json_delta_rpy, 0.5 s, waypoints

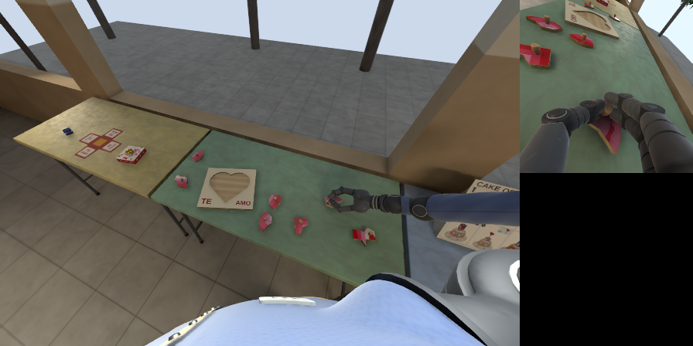R 580 -471 57, 57 58 -57, 81 -48 33, 1, tips 0 -13 176, 15 5 175, -15 16 179. Base. Head -10 50. Camera 130 -24 880, 63 -10 -77, -17 -99 -1

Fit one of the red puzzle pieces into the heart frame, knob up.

{"arm": {"position": {"x": -0.4, "y": -0.4, "z": 37.5}, "rotation": {"roll": 0.0, "pitch": 0.0, "yaw": 0.1}, "grip": 0.00, "thumb": {"thumb_x": 0.0, "thumb_y": 6.3, "thumb_z": -2.7}, "index": {"index_x": 0.0, "index_y": -0.7, "index_z": -0.4}, "middle": {"middle_x": 0.0, "middle_y": -8.9, "middle_z": -3.2}}}
